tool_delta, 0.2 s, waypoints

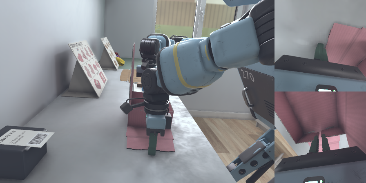R 68 268 974, 4 100 1, -100 4 4, 12. L 64 331 561, 0 100 -1, 1 1 100, 0. Base. Camera 343, 2 27 96, 100 -6 0

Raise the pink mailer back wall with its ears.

R499500507491500497501 L499513493484499501501 B500500500
